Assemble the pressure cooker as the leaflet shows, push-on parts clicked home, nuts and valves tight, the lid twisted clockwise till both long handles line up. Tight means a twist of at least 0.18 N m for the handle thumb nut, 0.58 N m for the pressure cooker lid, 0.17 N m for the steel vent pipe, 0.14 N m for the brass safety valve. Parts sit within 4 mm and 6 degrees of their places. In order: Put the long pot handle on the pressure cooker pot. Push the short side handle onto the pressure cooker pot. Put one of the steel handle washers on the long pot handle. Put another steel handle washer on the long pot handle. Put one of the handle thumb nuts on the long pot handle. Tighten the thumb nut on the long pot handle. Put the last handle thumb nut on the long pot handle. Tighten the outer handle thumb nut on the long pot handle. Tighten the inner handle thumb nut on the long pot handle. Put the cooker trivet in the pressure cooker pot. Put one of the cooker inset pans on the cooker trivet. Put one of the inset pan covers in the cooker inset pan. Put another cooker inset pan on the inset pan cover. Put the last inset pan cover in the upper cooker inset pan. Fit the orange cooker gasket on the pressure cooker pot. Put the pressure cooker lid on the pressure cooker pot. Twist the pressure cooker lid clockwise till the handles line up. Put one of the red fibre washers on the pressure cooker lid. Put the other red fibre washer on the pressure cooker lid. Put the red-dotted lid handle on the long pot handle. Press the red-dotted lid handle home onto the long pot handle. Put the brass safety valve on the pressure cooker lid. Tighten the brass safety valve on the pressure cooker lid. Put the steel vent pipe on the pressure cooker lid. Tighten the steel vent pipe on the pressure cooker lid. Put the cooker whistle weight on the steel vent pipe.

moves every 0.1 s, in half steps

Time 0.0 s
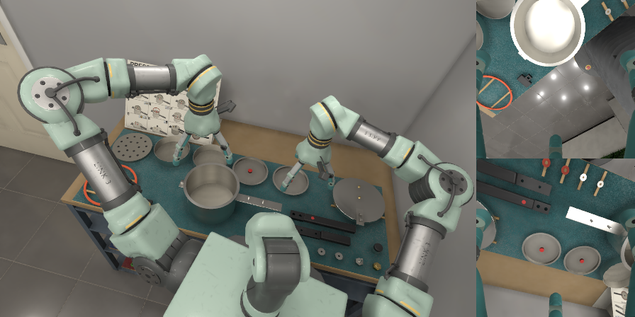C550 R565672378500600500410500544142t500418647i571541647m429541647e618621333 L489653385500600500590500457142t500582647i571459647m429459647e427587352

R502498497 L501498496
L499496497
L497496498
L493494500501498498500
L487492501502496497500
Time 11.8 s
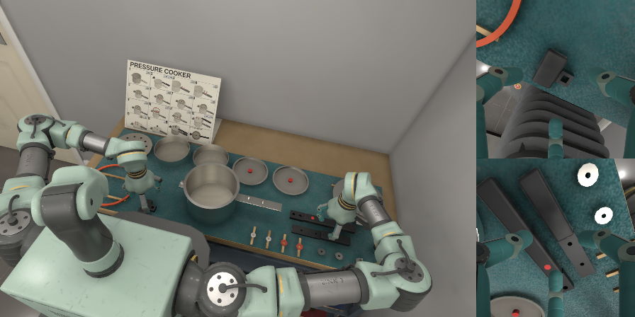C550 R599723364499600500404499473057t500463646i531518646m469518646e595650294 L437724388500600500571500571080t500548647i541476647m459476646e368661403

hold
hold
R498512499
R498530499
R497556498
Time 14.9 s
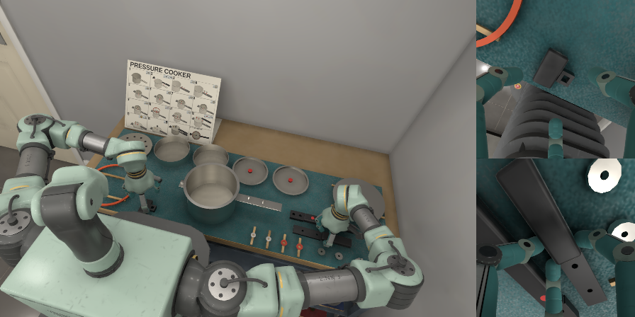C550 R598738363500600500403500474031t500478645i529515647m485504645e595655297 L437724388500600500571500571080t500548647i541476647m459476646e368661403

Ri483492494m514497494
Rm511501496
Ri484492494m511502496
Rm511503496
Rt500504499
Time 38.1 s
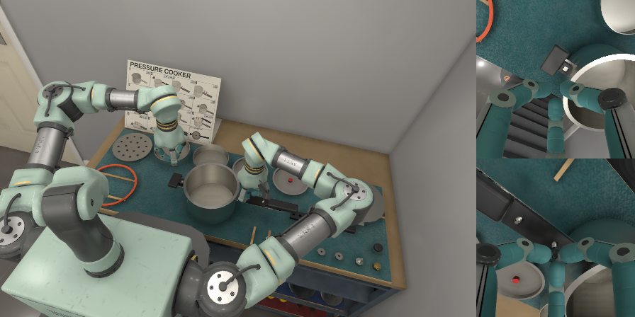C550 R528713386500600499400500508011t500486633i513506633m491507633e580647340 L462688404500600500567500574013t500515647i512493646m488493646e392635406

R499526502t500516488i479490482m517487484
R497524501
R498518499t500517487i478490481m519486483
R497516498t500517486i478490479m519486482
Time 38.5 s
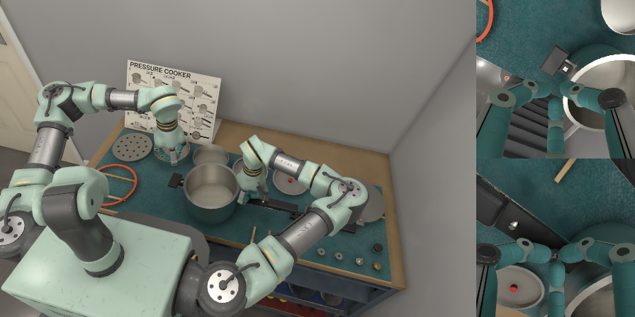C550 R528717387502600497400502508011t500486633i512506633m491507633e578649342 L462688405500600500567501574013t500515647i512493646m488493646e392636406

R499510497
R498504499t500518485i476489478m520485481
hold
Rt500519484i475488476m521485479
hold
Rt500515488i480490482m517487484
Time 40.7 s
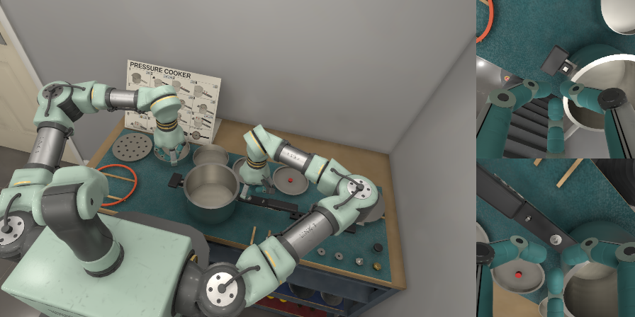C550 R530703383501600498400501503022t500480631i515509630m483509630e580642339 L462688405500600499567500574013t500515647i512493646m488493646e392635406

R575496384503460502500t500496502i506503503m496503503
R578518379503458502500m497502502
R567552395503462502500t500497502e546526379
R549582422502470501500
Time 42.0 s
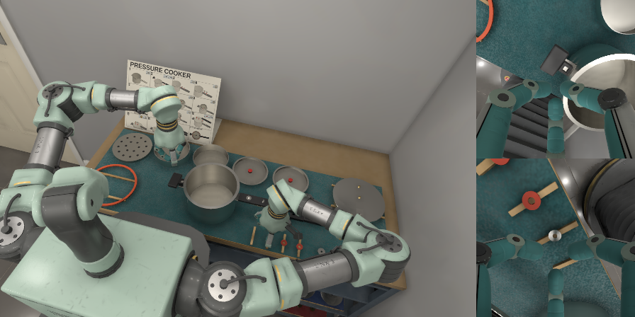C550 R545729359500600500403500474030t500477633i520511632m481511632e593654309 L462688405500600500567500574013t500515647i512493646m488493646e392635407

R499510497500498500500
R501524496
R502542494
R501550496
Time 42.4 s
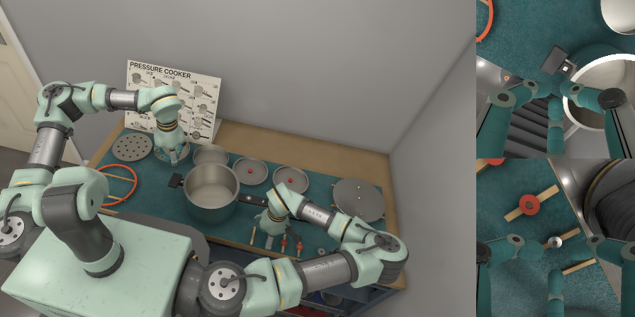C550 R546734358500600500404500473030t500477633i520511632m481511632e593656309 L462688405500600500567501574013t500515647i512493646m488493646e392635406

R499546497
R498534499
hold
R497504498
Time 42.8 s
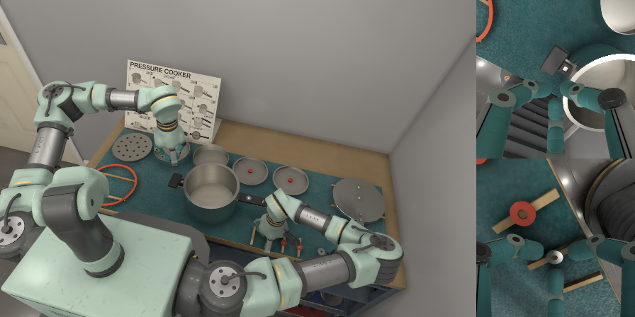C550 R546740358500600500404500473030t500477633i520511632m481511632e592659310 L462688405500600500567501574013t500515647i512493646m488493646e392635406

hold
R498498499i500501501
R498498499
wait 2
Rt500505500i496498501m504498501
hold
Rt500505500m504497500
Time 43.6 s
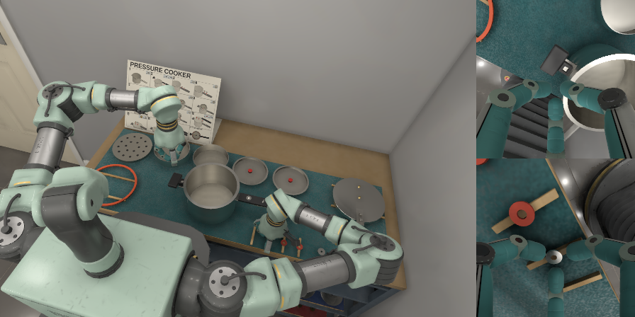C550 R546740358500600500404500473024t500481633i518510632m483510633e592659310 L462688404500600500567500574013t500515647i512493646m488493646e392635406

Rt500504500i496498500m505497499
Rt500504500i496498500m505497500
Rt500504500i496498500
Rt500504500i496498500m504498500
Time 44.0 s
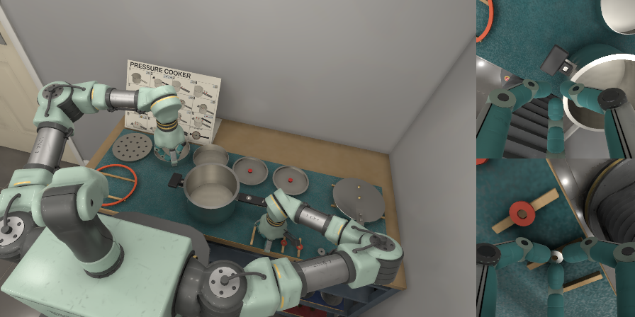C550 R546740358500600500404500473014t500485633i514508632m488507633e592659310 L462688405500600500567501574013t500515647i512493646m488493646e392635406

Rt500499500i496498501m501500500
Ri496498500
Rt500504497i495498497m505496496
R498496499i496498497
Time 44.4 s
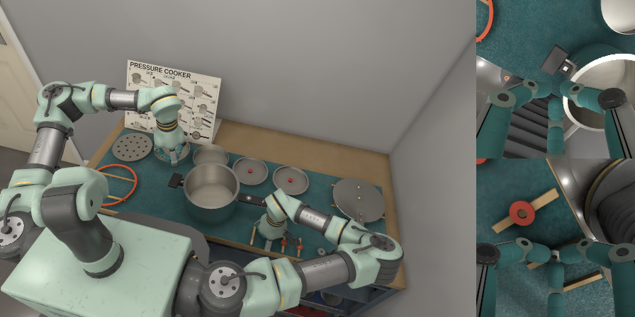C550 R546740358500600500404500473012t500485633i511506633m488507633e592659310 L462688404500600500567500574013t500515647i512493646m488493646e392635406

R498486499m506496496
R498470499i496498497
R498448499i495497496
R498428499t500506497i494497496m506495496e502464497
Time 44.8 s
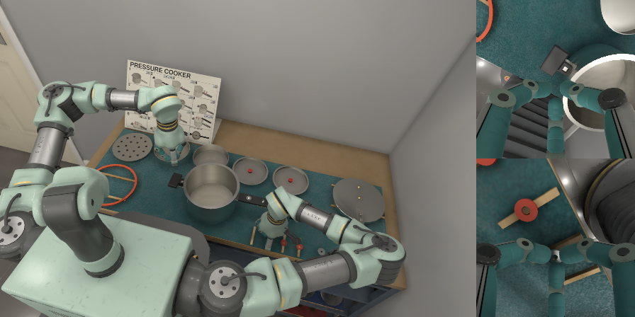C550 R546736358500600500404500473012t500486633i512506632m489507633e593658309 L462688405500600500567501574013t500515647i512493646m488493646e392635406

R497412498i493497495m507495495
R498402499
R498396499t500507495i492496494m508494494
R497398512500492500500
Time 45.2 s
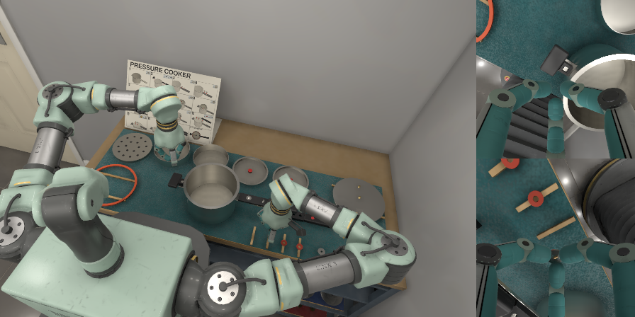C550 R546720358500600501404500473011t500486633i512506633m489508633e593650307 L462688405500600500567501574013t500515647i512493646m488493646e392636406

R489408534498478499500t500508495i490495493m509493493
R480430569498458499500t500509494i490495492m510492492
R473460600498440499500
R470486611500434500500t500510493i488494491m511492491e459472605
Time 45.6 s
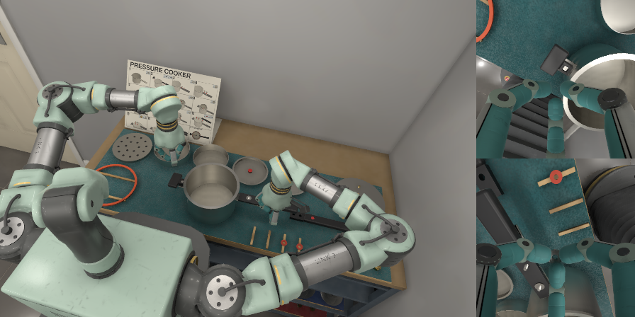C550 R544707368500600500411500453011t500486633i512506633m490508633e590643317 L462688404500600500567500574013t500515647i512493646m488493646e392636406

R471506599500438500500
R479514570503456499500t500511492i487494490m512491490
R488524535503476499500i486494489m513490490
R496522509
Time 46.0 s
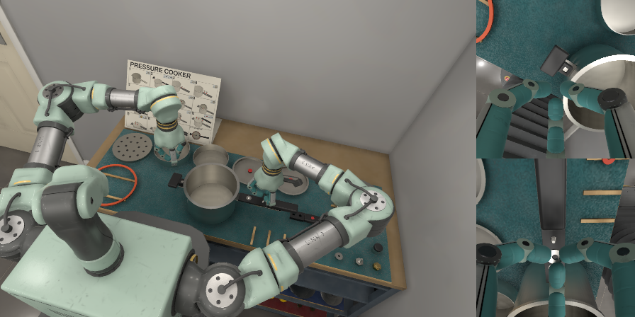C550 R540709383500600500429500429011t500486633i512506633m490508632e585641330 L462688405500600499568501574013t500515647i512493646m488493646e392635407

R499514497t500512491i484493488m514489489
R499504497t500513491i484493487m514489488
Rt500513490i483492486m515489487
Rt500514490
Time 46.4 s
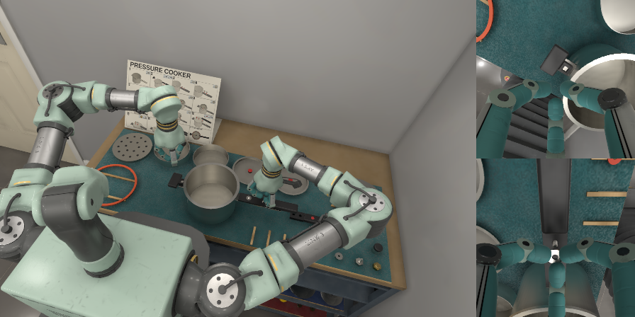C550 R540711383500600500430500429011t500486633i512506633m490508633e585642330 L462688404500600500568501574013t500515647i512493646m488493646e392635406

Rt500514489i482492485m516488486
R497504498499500497500
R497516498497500493500t500515488i480491484m517487485
R497524498497500491500
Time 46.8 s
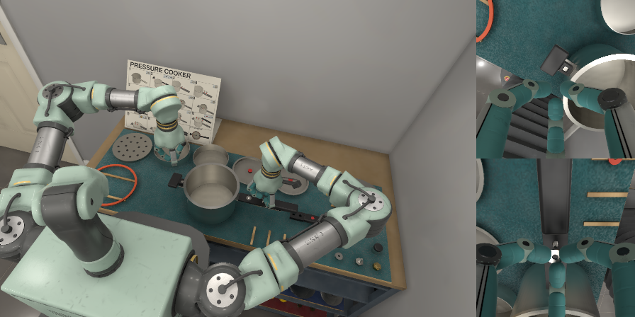C550 R540712383501600500430501429011t500486633i512506633m490508633e585643331 L462688405500600500567501574013t500515647i512493646m488493646e392635406

R498524499t500516487i479491482m518486483
R498518499
R499516497t500517486i478490480m519486482
R498512496
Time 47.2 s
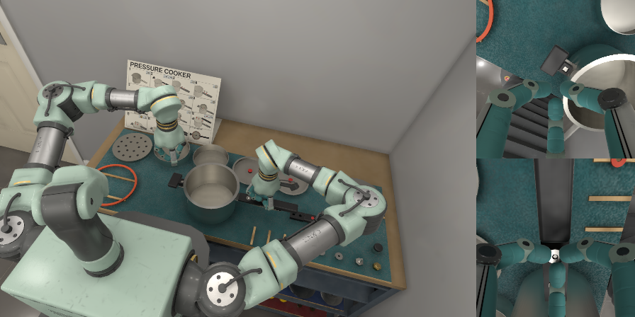C550 R540717383504600499430502429011t500486633i513506633m490508633e584644332 L462688405500600500567501574013t500515647i512493646m488493646e392635407

Rt500518485i477490479m520485481
hold
hold
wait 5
Rt500510493i486495491m511491492
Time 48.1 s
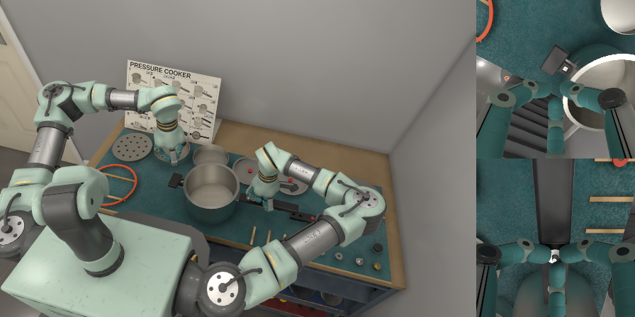C550 R540718383504600499430502429011t500486633i513506633m490508633e584645332 L462688405500600500567501574013t500515647i512493646m488493646e392635407

Rt500501500i499500500m501500500
Rt500498500i501501500m499501500
Rt500497500i503502500m497502500
Rt500495500i504502500m496502500
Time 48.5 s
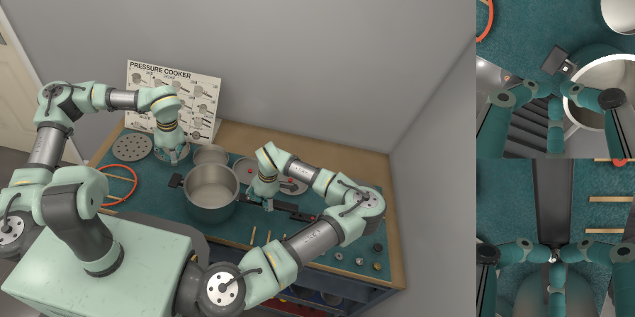C550 R540718383504600499430502429013t500485633i513507633m489508633e584645332 L462688405500600500567501574013t500515647i512493646m488493646e392635406

Rt500494500i505503500m494503500
Rt500495500i503502500m495501500
Rt500496499
Ri500501500
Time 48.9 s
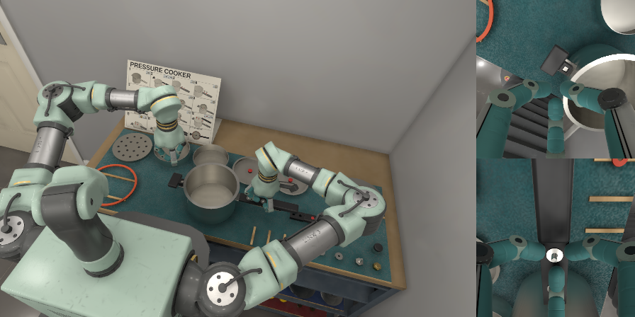C550 R540718383504600499430502429024t500479633i517509633m484510633e584645332 L462688405500600500567501574013t500515647i512493646m488493646e392635406

Rt500499499m499500500
R498492499
R498480499t500501500
R498462499499500502500
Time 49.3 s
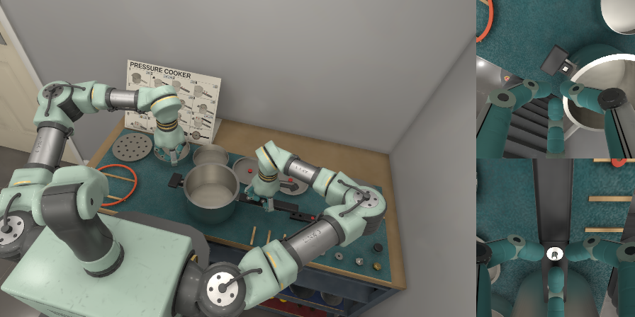C550 R540716383504600499430502429025t500478632i517510633m483510633e584645332 L462688405500600500567501574013t500515647i512493646m488493646e392635406

R499444497501500506500t500502501
R499440497503500507500
R499448497503500507500
R498466499
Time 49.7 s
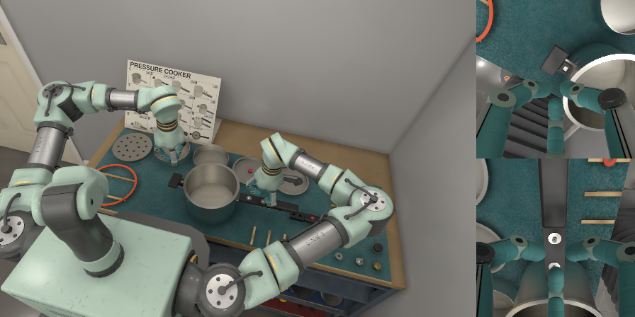C550 R540707383500600500430500429024t500480633i517510633m483510633e585641330 L462688404500600500567500574013t500515647i512493646m488493646e392635407

R498482499
hold
hold
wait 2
Rt500493506i507504506m493503506
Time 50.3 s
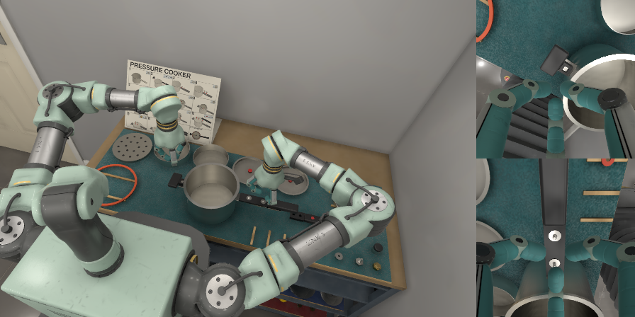C550 R540706383500600500430500429024t500480633i517510633m483510633e585640329 L462688405500600500567501574013t500515647i512493646m488493646e392635407

Rt500476514i523513515m477513515
Rt500453515i539522515m461522515
Rt500452508i545526507m455526507
Rt500462499i533520499m467519499
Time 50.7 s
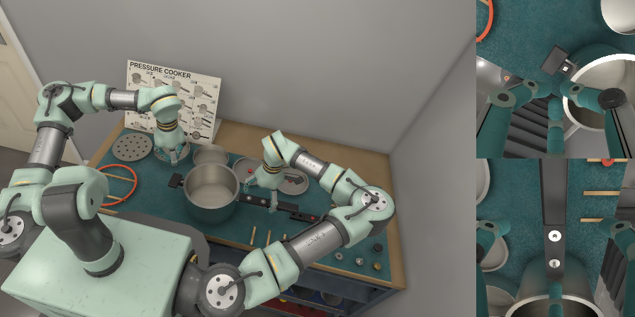C550 R540706383500600500430500429122t500431649i560534649m440534649e585640329 L462688405500600500567501574013t500515647i512493646m488493646e392635407

Rt500481497i518511497
Rm493504498
hold
hold
